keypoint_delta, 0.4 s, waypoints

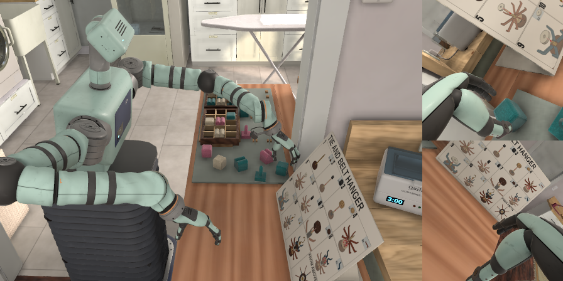R -53 705 588, 0 100 0, 100 0 -8, 81, tips 13 -10 103, 18 89 104, 3 90 105. L 241 781 992, 0 100 -1, -91 1 41, 49, tips 12 -9 104, 18 -70 105, 4 -70 105. Base. Camera 849, -1 57 82, 100 3 0

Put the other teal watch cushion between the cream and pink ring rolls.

R500500500500500500500500501 L499501501t500500500i500500500m500500500 B500500500
